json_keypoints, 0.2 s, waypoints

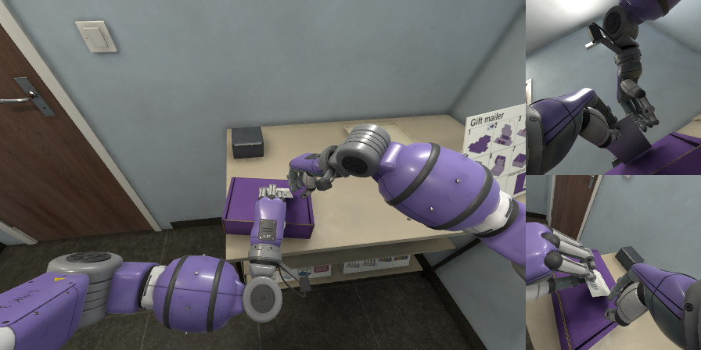R 503 -60 944, -1 0 -100, 78 63 -1, 15, tips 15 32 124, 21 63 125, 4 61 125, -12 61 122. L 466 1 961, 91 -1 -41, -41 1 -91, 0, tips 16 -40 123, 21 -51 125, 5 -50 124, -12 -47 120. Base. Camera 148 7 1358, 70 6 -72, 9 -100 0
{"right": {"points": [503.7, -59.6, 1064.2, 489.6, -70.8, 944.3, 516.4, -49.0, 944.1], "thumb": [15.2, 32.2, 124.5], "index": [21.3, 62.5, 125.4], "middle": [3.7, 61.0, 124.8], "ring": [-12.4, 61.5, 122.0]}, "left": {"points": [356.7, 2.4, 1009.7, 462.1, 1.5, 951.5, 470.3, 1.4, 969.7], "thumb": [15.9, -40.3, 123.1], "index": [21.3, -50.8, 124.9], "middle": [4.9, -50.5, 124.2], "ring": [-12.2, -47.2, 120.3]}, "base": [0.0, 0.0, 0.000]}

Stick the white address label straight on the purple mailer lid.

{"right": {"points": [522.0, -38.2, 1074.2, 507.9, -49.0, 954.3, 534.4, -27.5, 954.1], "thumb": [14.5, 32.5, 124.7], "index": [21.3, 61.7, 125.4], "middle": [3.7, 61.0, 124.7]}, "left": {"points": [363.2, 4.3, 996.3, 470.3, 2.2, 941.3, 478.0, 2.1, 959.8], "thumb": [17.5, -55.3, 117.1], "index": [20.2, -41.3, 120.6], "middle": [5.0, -44.6, 120.8], "ring": [-12.4, -47.9, 120.7]}, "base": [-0.1, 0.0, 0.000]}
